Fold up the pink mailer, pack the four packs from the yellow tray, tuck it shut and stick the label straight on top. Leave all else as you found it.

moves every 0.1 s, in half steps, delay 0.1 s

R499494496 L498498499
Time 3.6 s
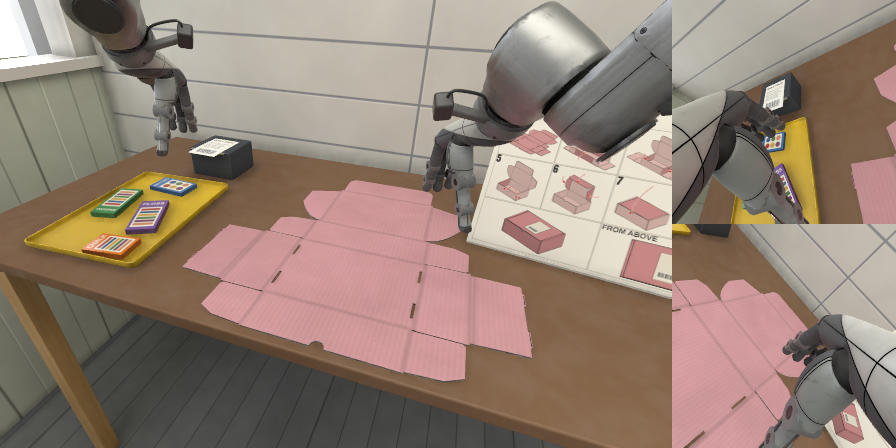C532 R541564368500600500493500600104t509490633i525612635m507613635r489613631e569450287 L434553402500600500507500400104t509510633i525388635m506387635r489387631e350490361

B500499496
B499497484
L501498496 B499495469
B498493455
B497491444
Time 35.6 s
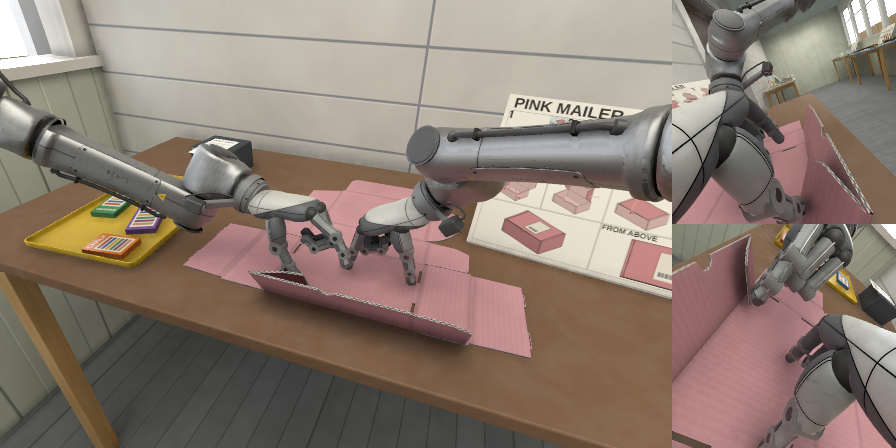C532 R520601373499600501408499540067t509493634i516605636m507549569r489546562e572514291 L496591359541582461414549513045t512491633i516406635m507453580r489457571e376531368

Rt500514502i501489502 L498446528504498505500
Rt500511502i501493502 L490430532523490508500
Rt500508501i501496501 L487432518539484512500t500501500
Rt500506501i500498500m500500501r500500501 L487438506543482511500
Rt500507502i500497501m500499503r500499502 L490450501538484510500
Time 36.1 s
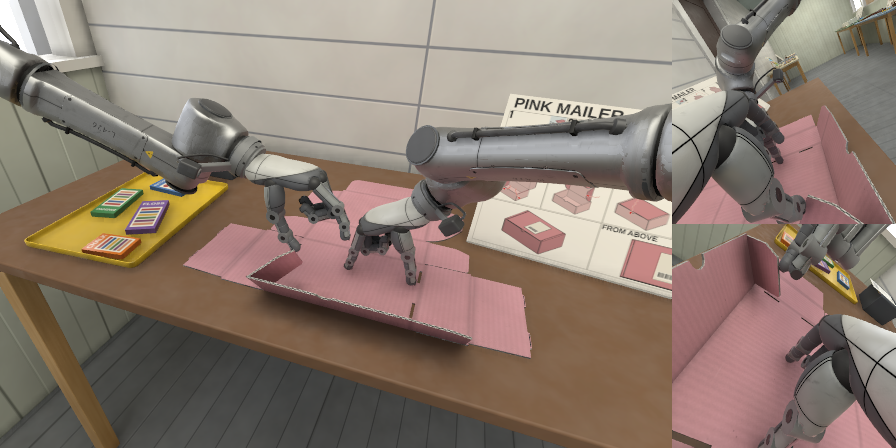C532 R520601373500600501408499540067t509493633i516604637m507548568r489546561e572514291 L494577364536591480409539514045t512491633i516406635m507453580r489457571e374514376

Rt500512502i501494501m500499502 L494472500523492506500t500501500
Rt500512502m500500499r500500499 L498490501507498502500
Rt500516502i501489502r500501499
Rt500512502i501491502
Rt500509502i501494502r500500499
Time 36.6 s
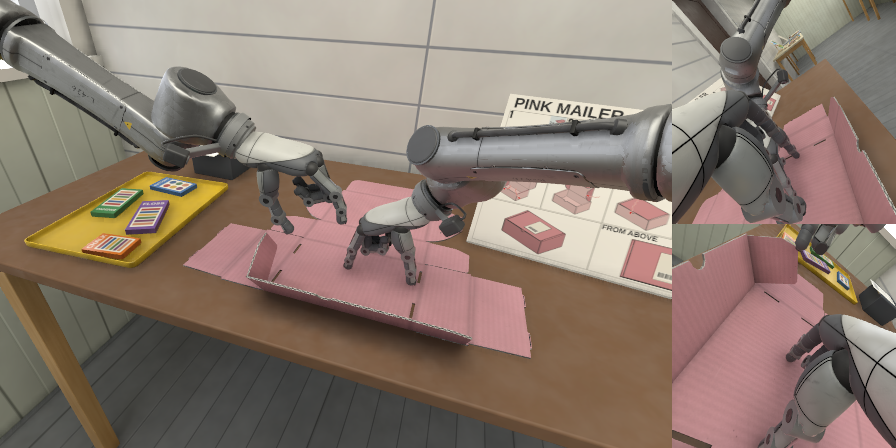C532 R520601373499600501408499540067t509494634i516605636m507548569r489546561e572514291 L493572365534594495407534514046t512491633i516406635m507453580r489457571e374500380

Rt500507501i501497501r500499500
Rt500505501i501499500m500500502r500499501
Rt500510502i501494501m500500503r500499503 L496506514501496502500
Rt500515503i501490502m500500501r500500501 L486514537499488504500
Rt500515503m500500499r500501499 L475522559499480504500
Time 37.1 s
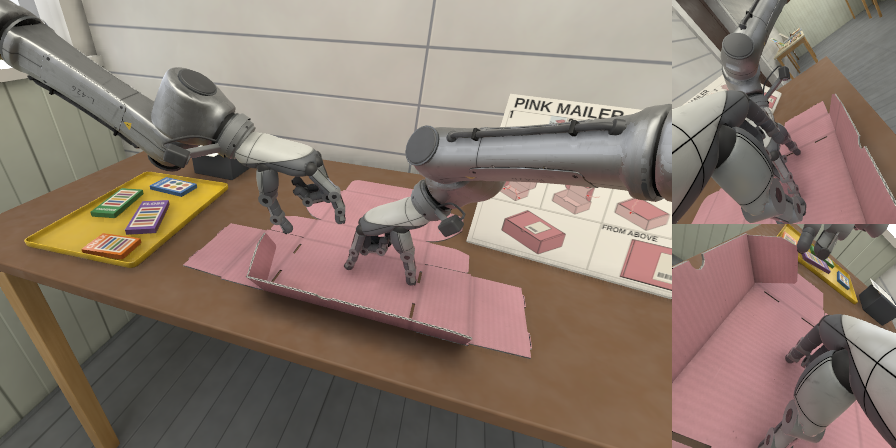C532 R520601373499600501408499540066t509493634i516603637m507548571r489545563e572514291 L492573367533594496406533511046t512491633i516406635m507453580r489457571e374499380

Rt501517502i501490501m500500498 L469528573500476506500
Rt501520502i501487502 L465530581500474506500
Rt501522502i501485502m500501499r500500499 L464532583500474506500
Rt501521503i501487502 L465532583500472508500
Rt501519503i501489502m500500499 L466530585500472508500
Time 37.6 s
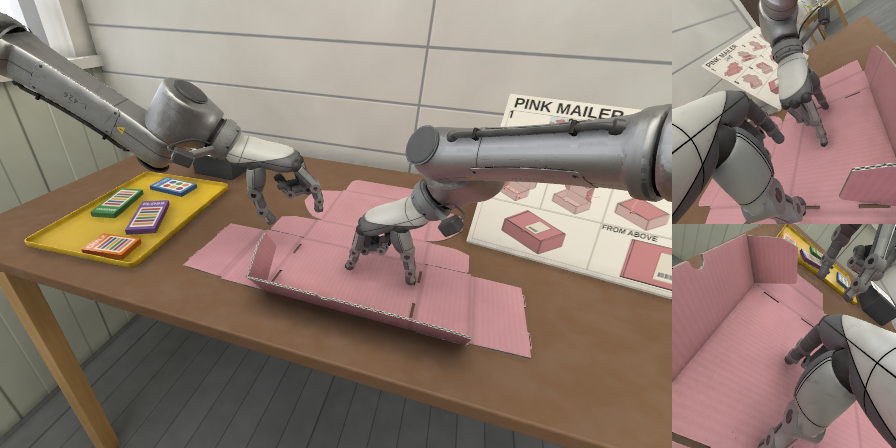C532 R520601373499600501408499540065t509494634i516600637m507549568r489546561e572514291 L482581389528596502405528489046t512491633i516406635m507453580r489457571e368501379

Rt500517502i501492501 L466530585500474508500
Rt500515502 L468532584500474508500
Rt500515502i501492501 L476538582500476506500t501497497i500503497
Rt500515502 L488546581501482504500t502494493i500507493
Rt500514502i500493501 L501550568501490504500t502491490i500509490
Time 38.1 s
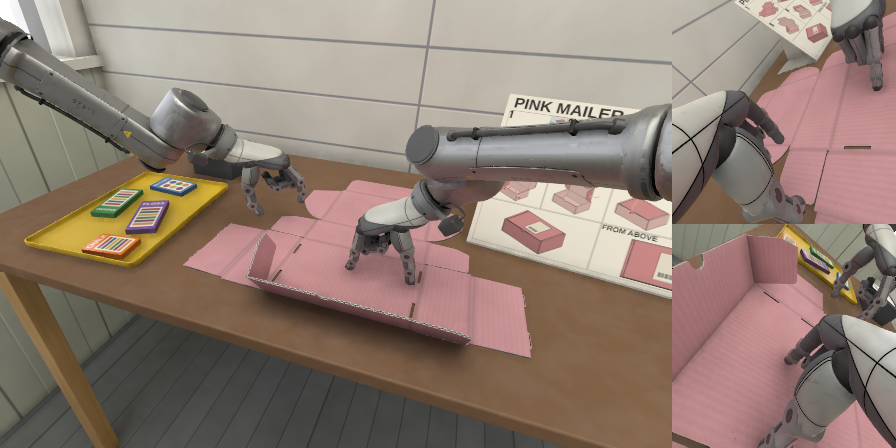C532 R520601373499600501408499540064t509494634i516600637m507548568r489546561e572514291 L474591412521598506408522467042t512489631i516409633m507453580r489457571e368503378

Rt500514502i500494501 L510546551t502491492i500509492
Rt500514502 L511542532t500493500i500506500m500500499r500500499
Rt500514502 L506536515t500503502i500500499m500501500r501500500
Rt500513502 L506526500t500501499i500501499m500501500r501500500
Rt500513502i501494501 L511512495r500500501
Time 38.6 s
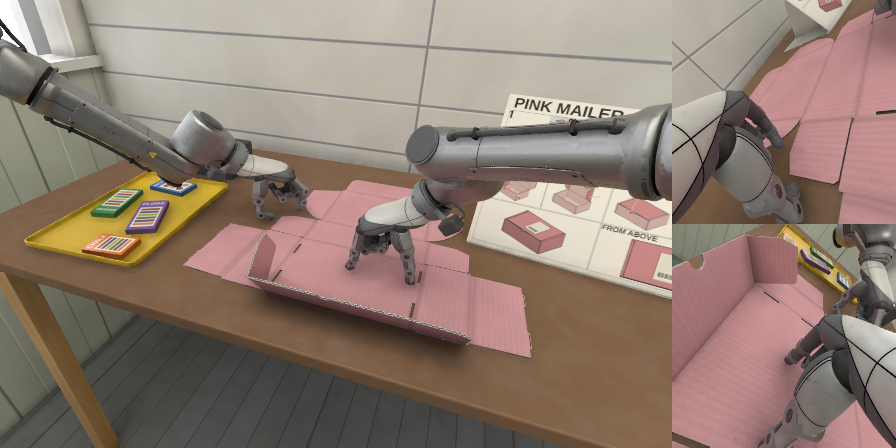C532 R520601373499600501408499539064t509494634i516601637m507548568r489546561e572514291 L475602422519598507409520464028t514480625i516419625m507453580r490457571e376514376

Rt500513502 L515510494t500498498r499500500
Rt500513502i501495501 L515506494t500493499i501508498m500499499r499500499
Rt500513502 L513500494t501485498i503516495m500500497r500500497
Rt500513502 L507492496t500500501i500499500m500499500r501500500
Rt500513502 L501490498m500500501r500500501
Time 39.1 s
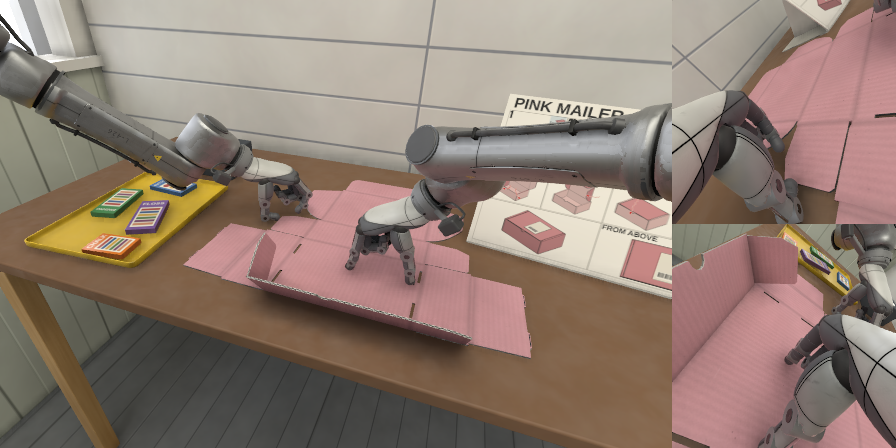C532 R520601373499600501408499540064t509494634i516601637m507548568r489546561e572514291 L477603422519598507409520464019t515477622i518430621m507453578r489457570e378515376

Rt500513502 L496494499t499503500
Rt500513502 L490502503
Rt500513502 L494508502t500501500
Rt500513502 L502510499
Rt500513502 L508506498
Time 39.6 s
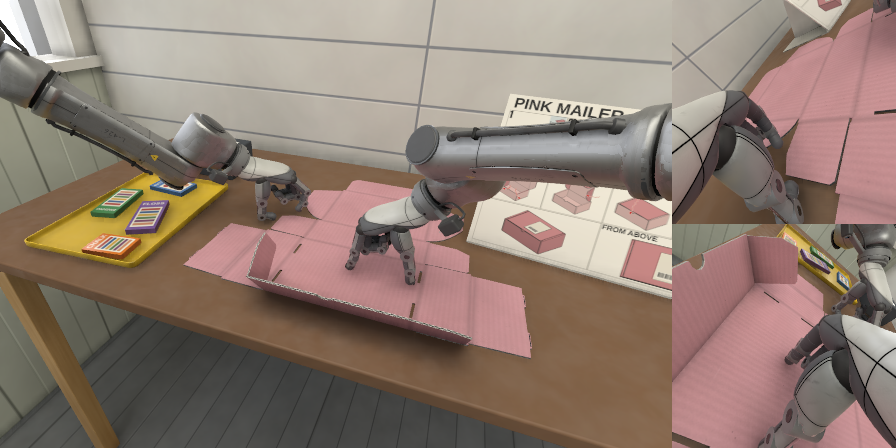C532 R520601373499600501408499540064t509494634i516601637m507548568r489546561e572514291 L476603422519598507409521464026t515479622i517420624m507453580r489457571e377515376

Rt500513502 L511504495
Rt500513502 L513504494t500499501
Rt500513502 L511498495
Rt500513502 L507490496
Rt500513502 L506482498
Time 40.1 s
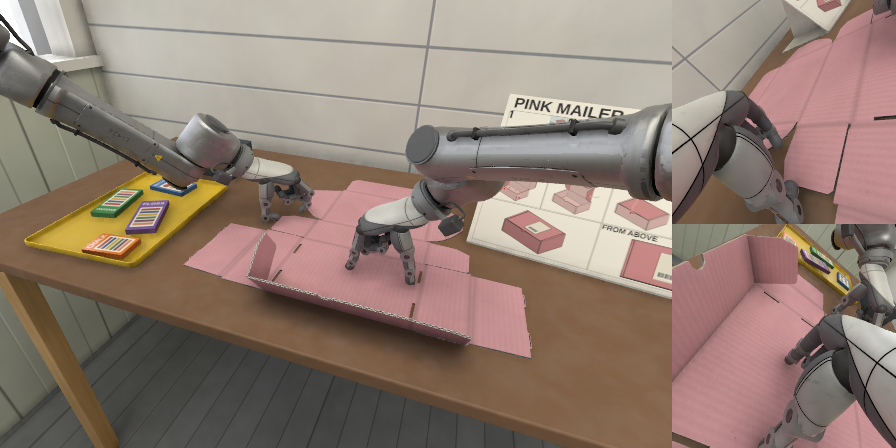C532 R520601373499600501408499540064t509494634i516601637m507548568r489546561e572514291 L477603421519598507409520464026t515479622i517420624m507453580r489457571e378515376

Rt500513502 L506476498
Rt500513502 L507472496
Rt500513502 L509472495
Rt500513502 L513470496
Rt500513502 L517470495t501498499
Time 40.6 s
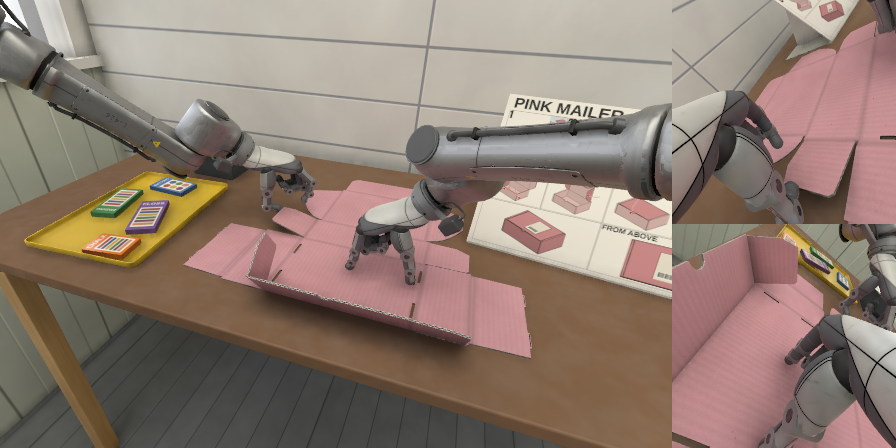C532 R520601373499600501408499540064t509494634i516601637m507548568r489546561e572514291 L479596421519598508409521464027t515480623i517420624m507453580r489457571e378509378

Rt500513502 L523468491500504500500
Rt500513502 L526470488500510500500t501497499
Rt500513502 L530474487500516500500
Rt500513502 L533478484500520500500
Rt500513502 L535484484500522500500t501497500e529506500
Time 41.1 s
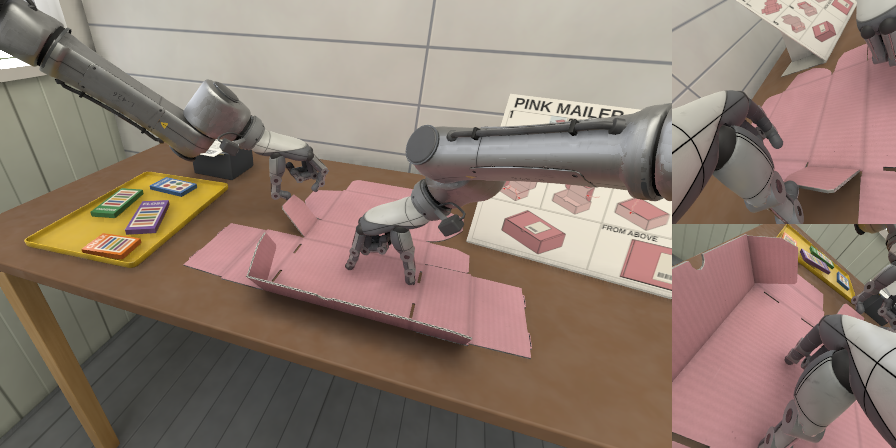C532 R520601373499600501408499540064t509494634i516601637m507548568r489546561e572514291 L485588418520598506406521473026t515479622i517420624m507453580r489457571e381502380

Rt500513502 L537488483500522500500e533512499
Rt500513502 L535496484498522501500
Rt500513502 L537500483498522501500
Rt500513502 L526504488500516500500
Rt500513502 L511502495
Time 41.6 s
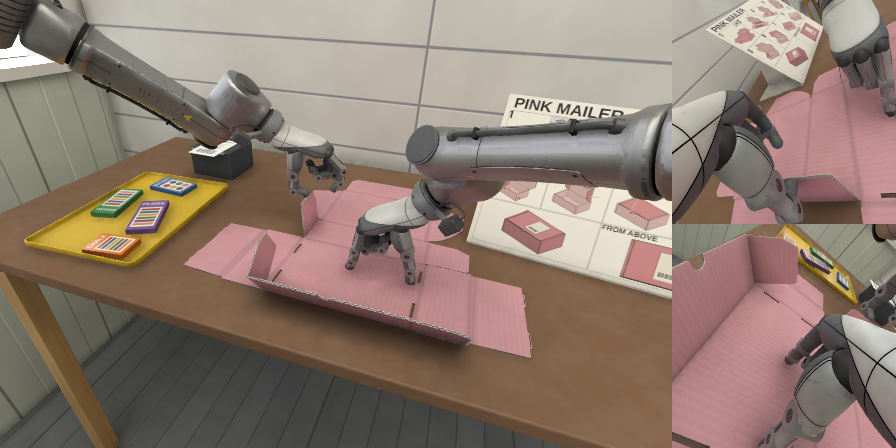C532 R520601373499600501408499540064t509494634i516601637m507548568r489546561e572514291 L495585414520598502402520492024t515477622i517420624m507453580r489457571e390502380

Rt500513502
Rt500513502 L500500500t500500501
Rt500513502
Rt500513502 L506504498499506504500t500501500
Rt500513502 L511510495501518510500t500501500
